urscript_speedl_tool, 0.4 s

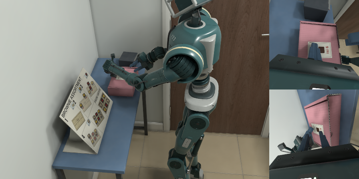R -81 1145 1669, -81 57 12, 56 82 -8, 34. L -178 1186 1671, 21 75 63, 94 2 -33, 0. Base. Camera 1273, -4 62 78, 100 6 0

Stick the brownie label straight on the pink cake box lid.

speedl(in_tool([0.100, -0.072, -0.118, 0.00, 0.00, 0.00]), a=5) # right
rq_move(140) # right
speedl(in_tool([-0.007, 0.050, 0.025, 0.00, 0.00, 0.00]), a=5) # left
rq_move(255) # left
set_base([0.000, 0.000, 0.000])
